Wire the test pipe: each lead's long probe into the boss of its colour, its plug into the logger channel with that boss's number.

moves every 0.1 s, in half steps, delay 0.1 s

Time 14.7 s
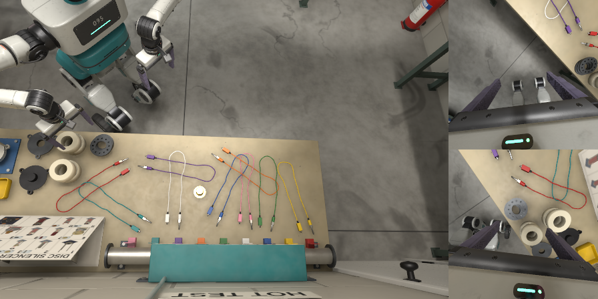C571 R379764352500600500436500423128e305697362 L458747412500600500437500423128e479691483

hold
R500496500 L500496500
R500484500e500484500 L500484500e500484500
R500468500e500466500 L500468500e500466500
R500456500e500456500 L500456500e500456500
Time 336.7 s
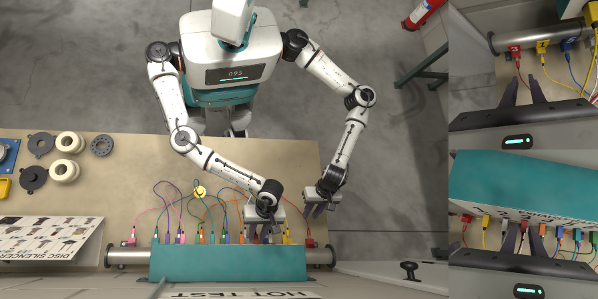C571 R552754256500590456400500500029e490702326 L614775276501591457400501500029e643706373

R499490506 L496492498
R499470516 L486476498
R500452526 L475454497
R497448532 L466438496
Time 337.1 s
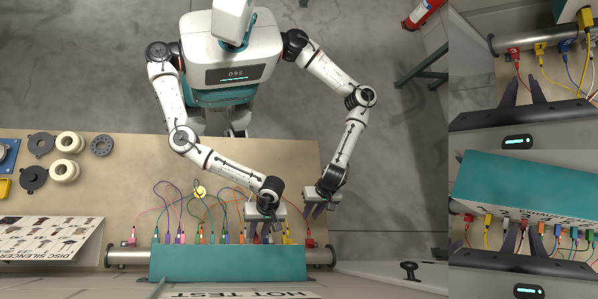C571 R552750258500590456400500500029e489701326 L612772276500591457400501500029e643705373

R487456533 L462428494e488466484
R475470532 L458426492e482462481
R456480534 L454426490e477464477
R437486539 L446432489501502502500e471470472
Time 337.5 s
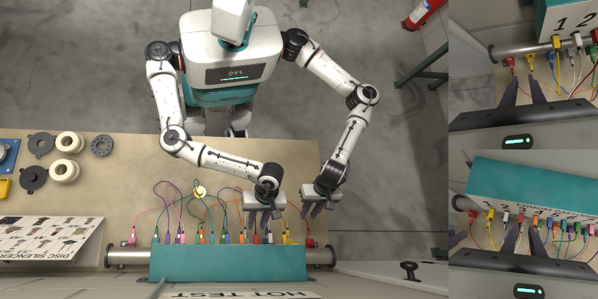C571 R549741265500589455400500500029e483697324 L603756274500590457400500500029e640698369

R423486544 L439440484e465470471
R414484549e407504494 L431452480
R409484553e404502501 L424466478
R409484553e409488507 L419478474
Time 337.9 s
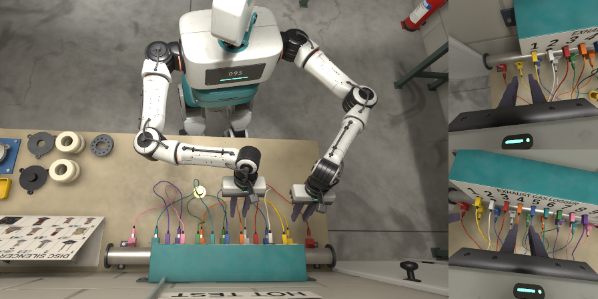C571 R529737277500589455400500500029e459699322 L587743270500591458400500501029e629690360

R411488551e407478514 L422490474
R411484551e406462522 L426490474
R412482553e408468528 L436494476
R415486551e413472535 L450504481
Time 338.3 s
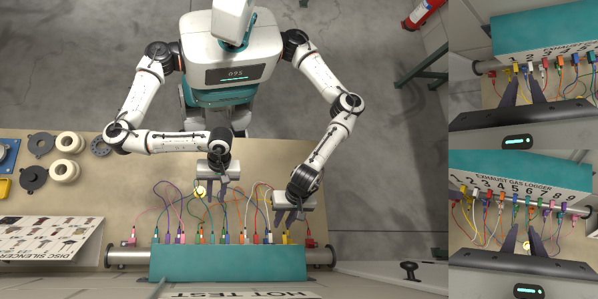C571 R512734287500589455400500500029e443694325 L572741265500591458400500501029e618689354

R428488541e426476535 L467508480
R443490534e445484530 L481514479
R460494523 L491518482
R474496515 L497516487
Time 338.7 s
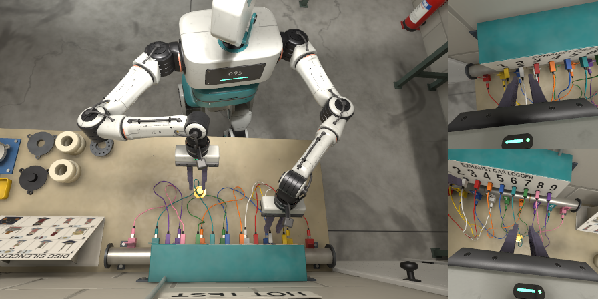C571 R498731296500589455400500500029e427690333 L565743261500591458400500501029e610689350

R485496509 L501510492
R489498506 L499506496
R494498502 L500504497
hold
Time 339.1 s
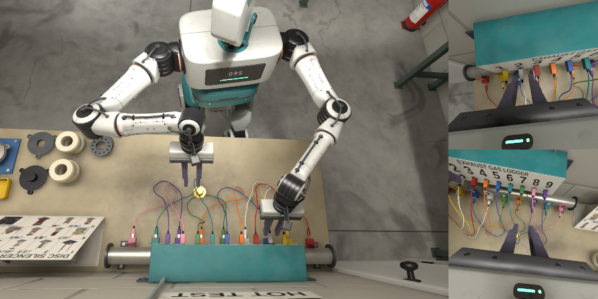C571 R494730298500590456400500500029e423690335 L565745259500591458400500501029e608691349

R500500500
L500500500
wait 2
L501512494
L503526488
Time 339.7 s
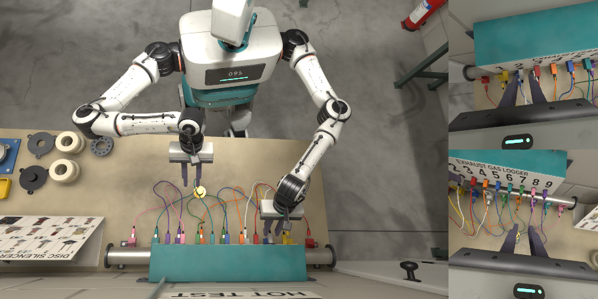C571 R494730298500590456400500500029e423690335 L565746259500591458400500501029e608691349

L506532485
L506532485
L505526486497498500500
L504520492
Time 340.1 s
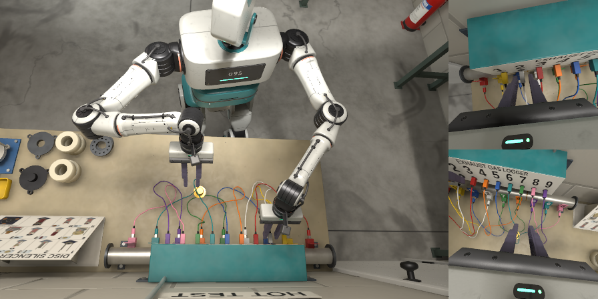C571 R494730298500590456400500500029e423690335 L566752256499591458400500501029e606695348

L502510496500500500500
hold
hold
L500500500500500500471
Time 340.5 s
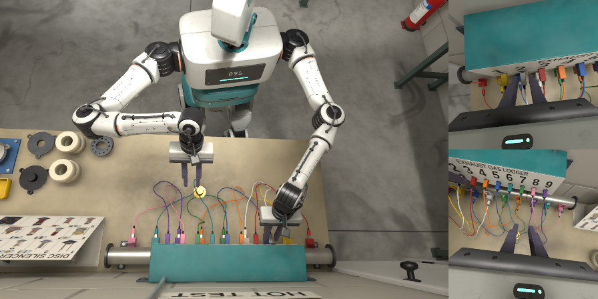C571 R494730298500590456400500500029e423690335 L567754255500590457400500500029e605696348

hold
hold
hold
hold
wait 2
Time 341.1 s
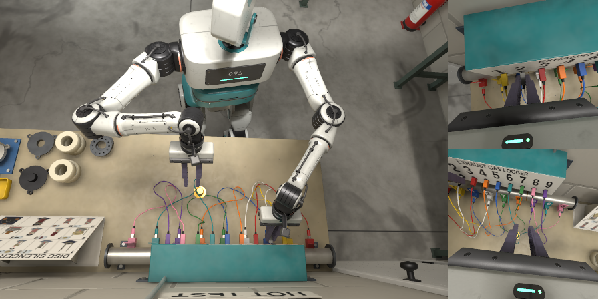C571 R494730298500590456400500500029e423690335 L567754255500590457400500500013e605696348

hold
L499500496
L498500491
L499500486
L500500480
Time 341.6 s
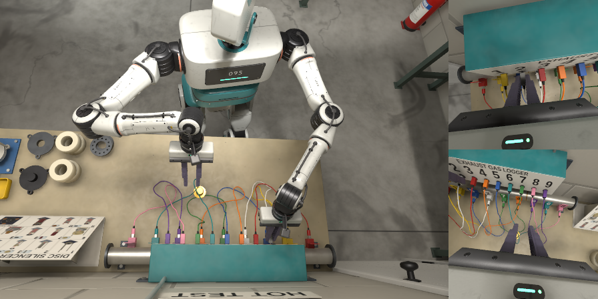C571 R494730299500590456400500500029e423690335 L567754255500591459400500500013e604696348

hold
hold
hold
hold
L501502482
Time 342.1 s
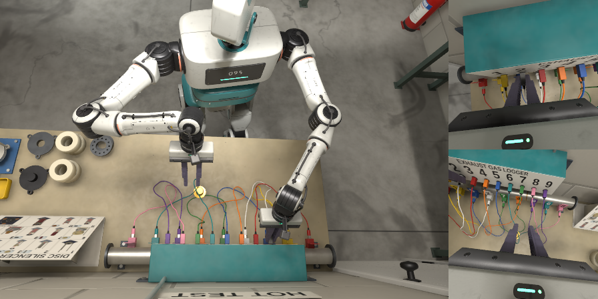C571 R494730299500590456400500500029e423690335 L567754254500591459400500500013e602696347

L498502478
L500500480
L499500483
L500500490
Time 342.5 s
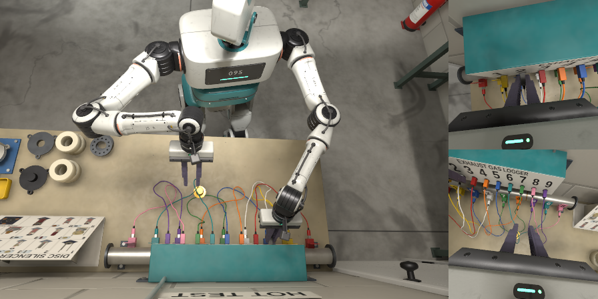C571 R494730299500590456400500500029e423690335 L567754254500591459400500500013e601697347

L500500497
L500500503
L499500506
L498500507
